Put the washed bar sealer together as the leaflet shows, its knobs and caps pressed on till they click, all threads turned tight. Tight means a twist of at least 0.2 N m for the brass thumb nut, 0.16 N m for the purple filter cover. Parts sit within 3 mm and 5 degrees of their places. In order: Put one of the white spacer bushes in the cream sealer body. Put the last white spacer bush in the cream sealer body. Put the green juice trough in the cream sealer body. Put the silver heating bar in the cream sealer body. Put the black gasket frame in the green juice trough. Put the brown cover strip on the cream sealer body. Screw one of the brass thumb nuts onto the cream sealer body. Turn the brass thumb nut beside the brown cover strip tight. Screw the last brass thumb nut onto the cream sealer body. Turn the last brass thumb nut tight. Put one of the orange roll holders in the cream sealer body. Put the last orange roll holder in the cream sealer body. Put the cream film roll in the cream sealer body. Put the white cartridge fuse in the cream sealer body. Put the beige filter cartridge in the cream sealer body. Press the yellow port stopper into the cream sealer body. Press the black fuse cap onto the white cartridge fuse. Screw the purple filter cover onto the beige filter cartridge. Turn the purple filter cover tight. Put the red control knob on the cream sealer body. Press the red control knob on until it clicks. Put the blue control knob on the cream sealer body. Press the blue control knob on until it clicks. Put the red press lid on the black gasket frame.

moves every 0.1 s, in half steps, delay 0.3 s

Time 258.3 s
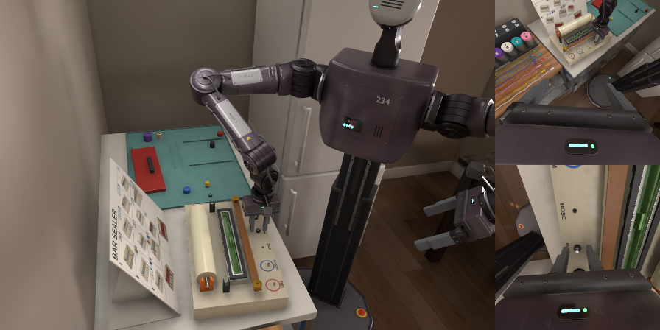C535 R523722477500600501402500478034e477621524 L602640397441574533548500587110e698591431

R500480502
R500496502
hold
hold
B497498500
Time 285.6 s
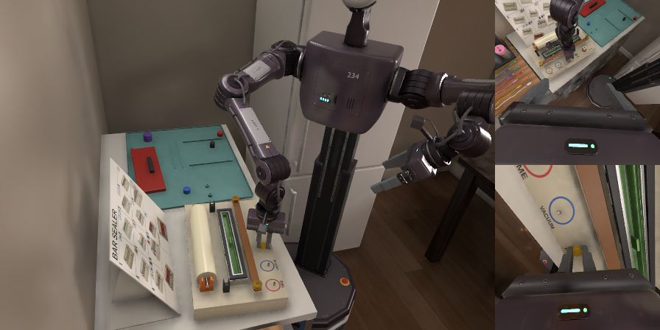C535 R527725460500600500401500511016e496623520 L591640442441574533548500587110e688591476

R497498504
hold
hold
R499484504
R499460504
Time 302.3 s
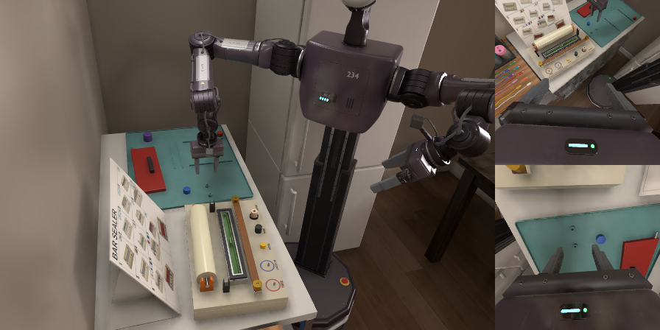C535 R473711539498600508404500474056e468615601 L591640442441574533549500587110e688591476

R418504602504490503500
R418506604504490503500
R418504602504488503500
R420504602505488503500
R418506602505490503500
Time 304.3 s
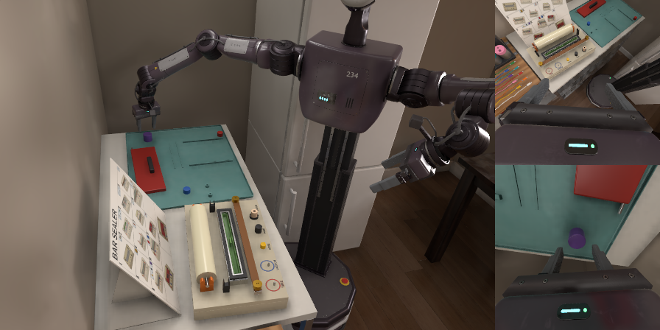C535 R399724630489598517416500445056e473618613 L591640442441574533548500587110e688591476

hold
hold
R507496497
hold
hold
hold
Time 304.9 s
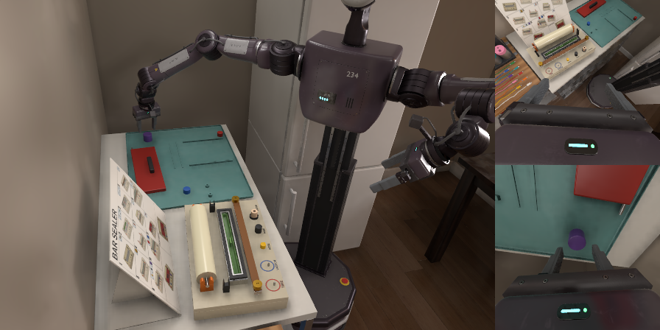C535 R399725630489598517416500445056e473618613 L591640442441574533548500587110e688591476

hold
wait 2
R502518500502500500500
R502538500
R502542500
R504538501
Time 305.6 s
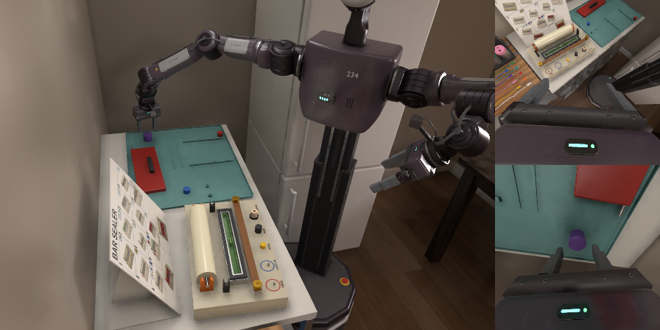C535 R400725630489598517416500445056e473618614 L591640442441574533548500587110e688591475

R504522501
hold
hold
hold
R502498500500498500479
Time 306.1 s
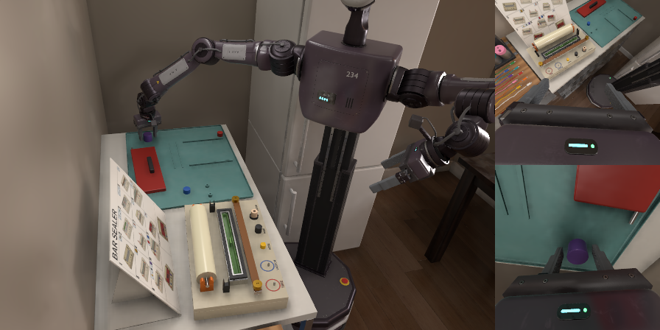C535 R400735630489598518416501445056e470622607 L591640442441574533548500587110e688591476

R502498500
R502498500500500500500
hold
hold
hold
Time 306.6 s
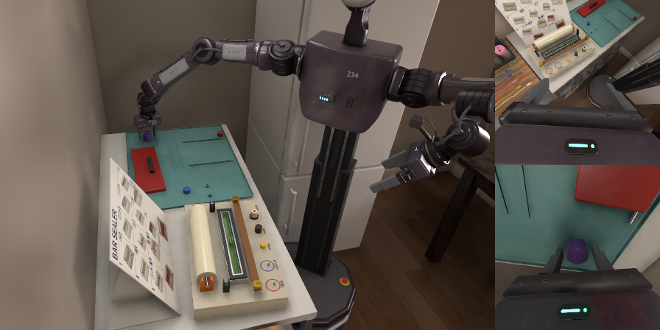C535 R400735630489598518417500445056e470622607 L591640442441574533548500587110e688591476

hold
hold
R504494501500500500494
R504476501
R504458499
R514454491500496500500
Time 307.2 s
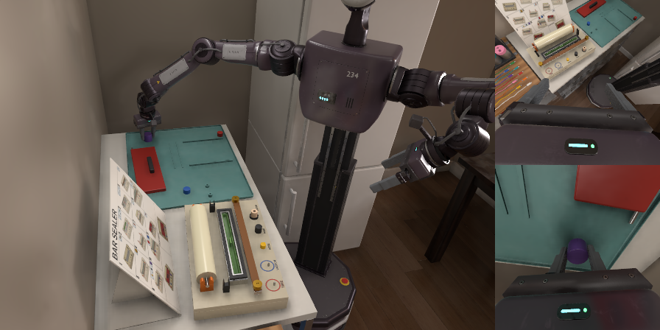C535 R400735630489598518417501445039e470622607 L591640442441574533548500587110e688591476

R525460476500488500500
R538468461500480500500
R552474445500474500500
R563476429500466500500
R574478417498460500500
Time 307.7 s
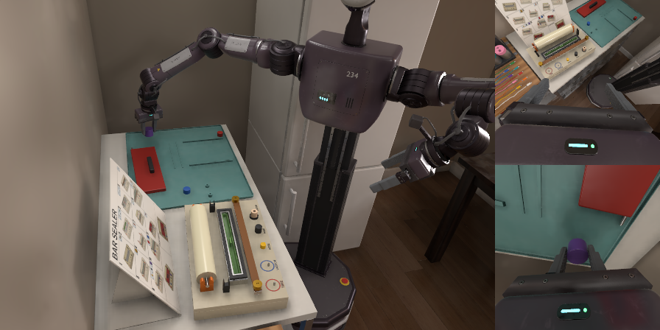C535 R403726626487598517420500440039e474617616 L591640442441574533549500587110e688591476

R582480408498456500500
R584482405500454500500
R587484403500454498500
R589486402498454498500
R589488402498454500500
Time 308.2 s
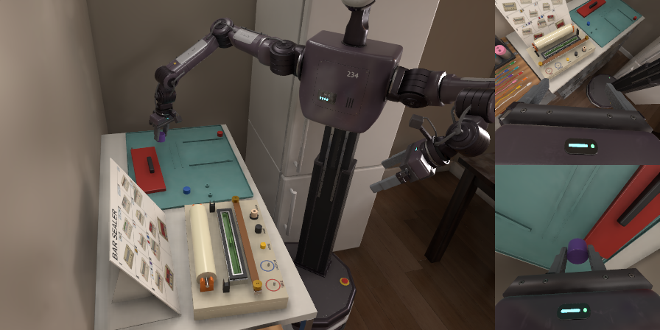C535 R420720607482598512443500418039e485611631 L591640442441574533549500587110e688591475

R587488403498454500500
R587486403500454498500e486510487
R589486404500454498500
R589488404500452500500
R589490404500452500500
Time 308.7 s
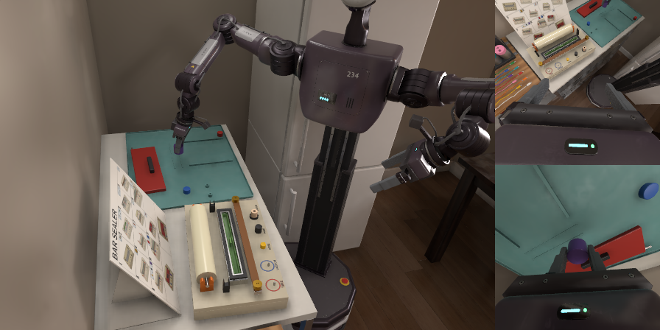C535 R446716577479598503489500401039e487608633 L591640442441574533549500587110e687591475

R587490401498454500500
R589490404498454498500
R589490404500454498500
R589490404500454500500
R589490404500454500500e455530387
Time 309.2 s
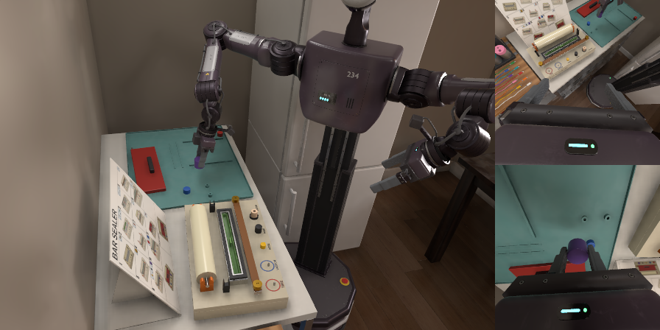C535 R467713552480598494530500404039e478612623 L591640442441574533548500587110e688591475

R588490406500454500500e466524375
R589488404498454500500e479522369
R588490406498454500500e492518368
R586490409500454500500
R582490417500458498500e512500378
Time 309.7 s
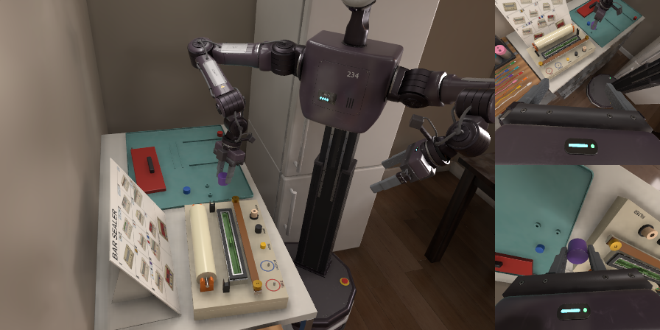C535 R492711525485598486568500427039e467620595 L591640442441574533548500587110e688591476

R569492430498464498500e518486400
R554494444498472500500e518482420
R538500463500480500500
R523510478500488500500
R512520490498494500500
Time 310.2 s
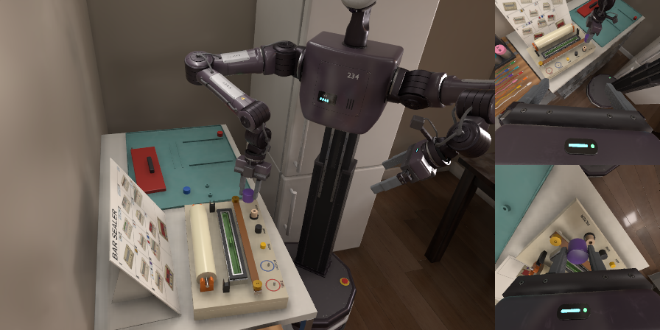C535 R515709499492598481593500463039e467621562 L591640441441574533548500587110e688591476

R505522497498496500500
R500520500
R500512502
hold
R499500504
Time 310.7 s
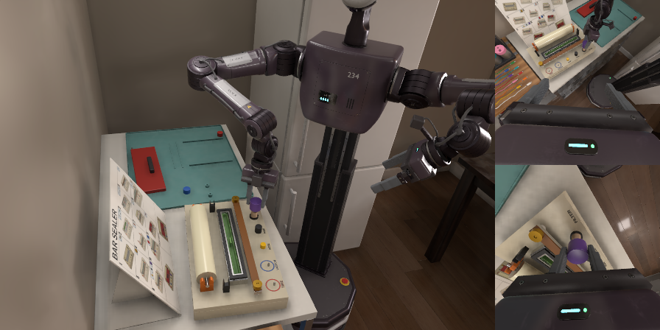C535 R520713494494598480596500471039e470622553 L591640442441574533548500587110e688591476

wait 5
R497500504
hold
hold
hold
hold
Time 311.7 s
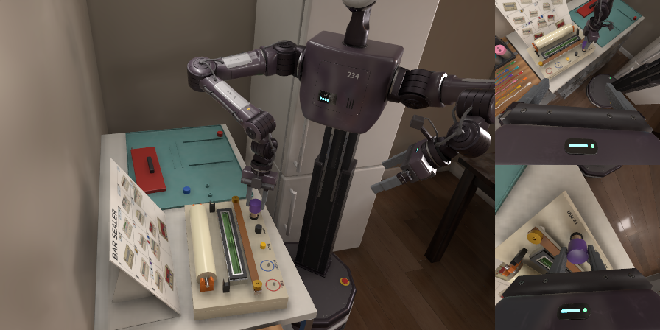C535 R520714494494598480596500471039e470623553 L591640442441574533548500587110e688591476

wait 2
R500506502
R500514502
R500520502
R500522502
R499522504
R499518504
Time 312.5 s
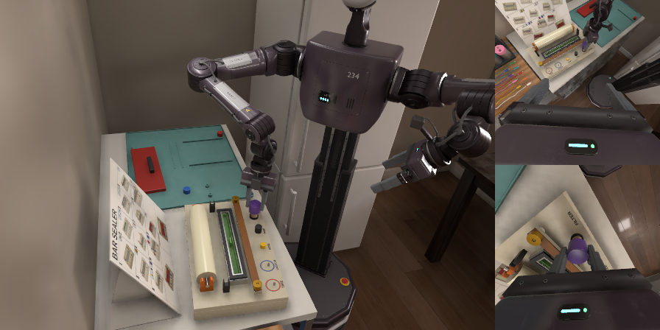C535 R520716494494598480596500471039e471624553 L591640442441574533548500587110e688591476

hold
R500502502
R500500502
hold
R500500502500500500510
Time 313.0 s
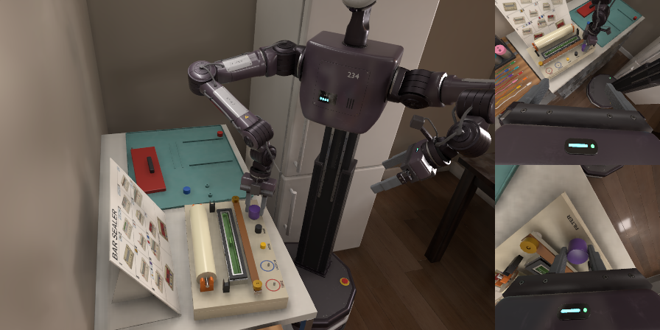C535 R520721494494598480596500471039e471627553 L591640442441574533548500587110e688591476

R500500502500500500509
hold
hold
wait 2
R499498504500494500500
R499500504507462505500
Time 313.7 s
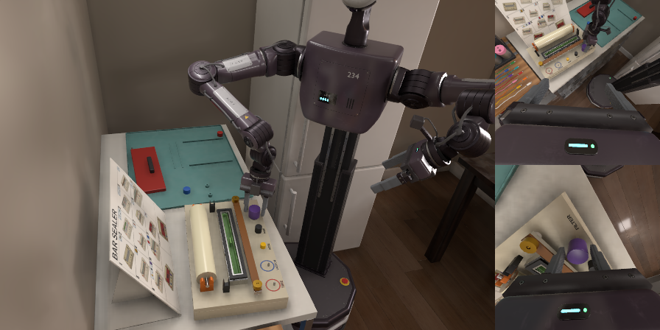C535 R520721494494598480596500471048e471627553 L591640442441574533548500587110e688591476

R500500502515428509500
R500500500516414509500
R502500502517412507500e510478471
R502500502515410505500
R499500504514408503500
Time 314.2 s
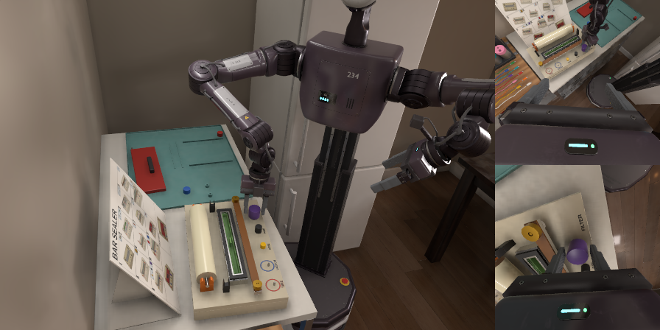C535 R520721494496599484600504499048e472625551 L591640442441574533548500587110e688591476

R499500504514408501500
R499498504512416500500
R500498502506448499500
R500500502
R499500504500498500500
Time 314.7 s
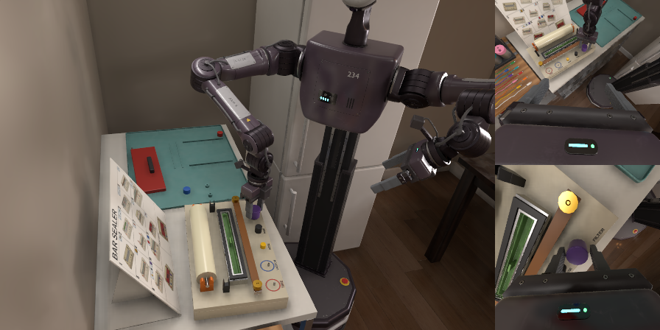C535 R520722494500600498558502581048e474620544 L591640442441574533548500587110e688591476

hold
R500498502500500500487
hold
hold
hold
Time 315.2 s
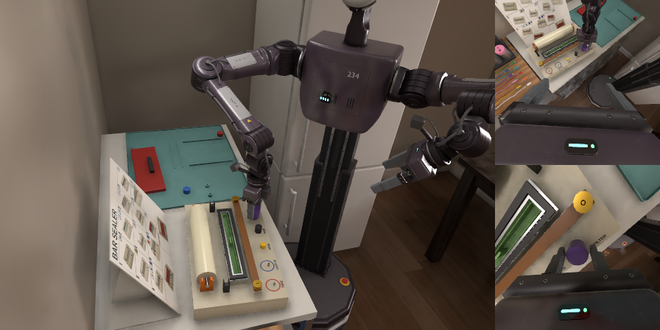C535 R520722494500600500545500589048e475619543 L591640442441574533549500587110e688591476

hold
hold
R500500502500508500500
R500500502500546500494
R500500502500586500500e500512502
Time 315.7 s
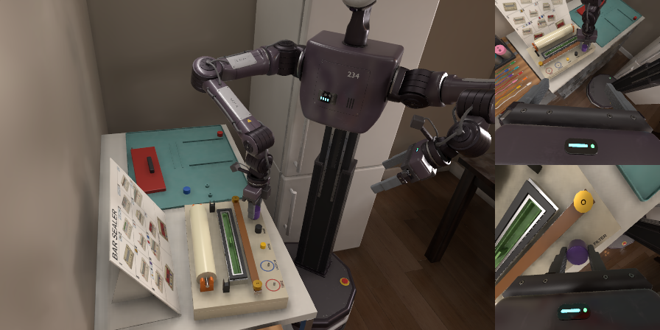C535 R520722494500600500545500589039e475619543 L591640442441574533548500587110e688591476

R500500502500602500500
R500500502500604500500
R500500502500606500500
R500500502500606500500
R500498502500606500500
